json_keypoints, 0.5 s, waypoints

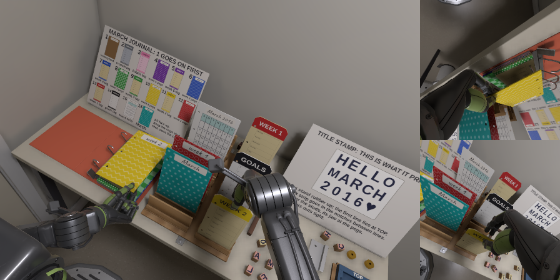R 411 -330 231, -12 9 -99, 99 -1 -12, 16, tips 15 31 124, 23 62 125, 6 62 125, -10 40 66, -21 39 59. L 376 -46 68, 100 -2 -1, 1 23 97, 0, tips 15 -39 124, 25 -49 125, 7 -51 124, -10 -42 56, -22 -42 51. Base. Camera 62 -296 824, 62 13 -77, 42 -89 19
{"right": {"points": [424.8, -341.0, 349.3, 392.9, -329.6, 232.8, 428.5, -329.8, 228.5], "thumb": [15.2, 31.2, 124.3], "index": [23.4, 62.0, 125.3], "middle": [5.9, 61.9, 125.0], "ring": [-9.6, 39.9, 65.7], "little": [-21.2, 38.9, 59.5]}, "left": {"points": [255.8, -43.0, 68.6, 375.9, -43.5, 77.4, 375.6, -48.2, 57.9], "thumb": [15.3, -39.3, 123.5], "index": [24.6, -49.0, 125.3], "middle": [7.5, -50.8, 124.3], "ring": [-9.8, -42.5, 56.0], "little": [-21.9, -41.6, 51.4]}, "base": [0.0, 0.0, 0.000]}

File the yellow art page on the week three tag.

{"right": {"points": [421.6, -341.3, 333.3, 389.9, -329.8, 216.7, 425.4, -330.0, 212.5], "thumb": [15.4, 31.3, 124.3], "index": [23.6, 62.3, 124.8], "middle": [5.8, 62.4, 124.9], "little": [-21.1, 38.9, 58.9]}, "left": {"points": [256.2, -42.2, 56.1, 376.2, -41.3, 66.7, 376.2, -46.9, 47.5], "thumb": [20.0, -72.3, 105.4], "index": [16.9, -29.4, 115.4], "middle": [4.4, -36.7, 116.0], "ring": [-9.9, -42.7, 55.7], "little": [-21.5, -41.6, 51.4]}, "base": [0.1, 0.0, 0.000]}
